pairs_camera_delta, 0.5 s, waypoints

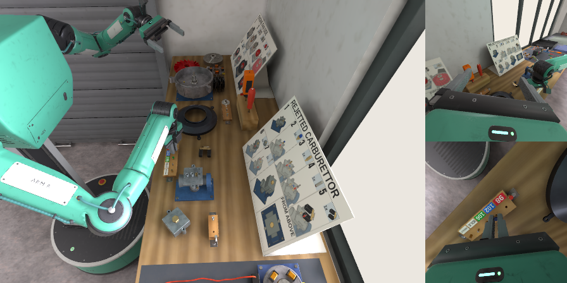R -164 34 941, 1 66 75, 50 -66 57, 8. L -165 -401 892, 77 60 -22, -64 70 -32, 110. Base. Camera 764, 0 -66 -75

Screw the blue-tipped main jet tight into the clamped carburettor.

R: position x=+18 y=-24 z=-80 rotation rx=-0.4 ry=-7.2 rz=-7.7 grip=-8 | L: position x=+0 y=+0 z=+0 rotation rx=+0.0 ry=+0.1 rz=-0.1 | base forward=+0 left=+0 turn_left=+0.0
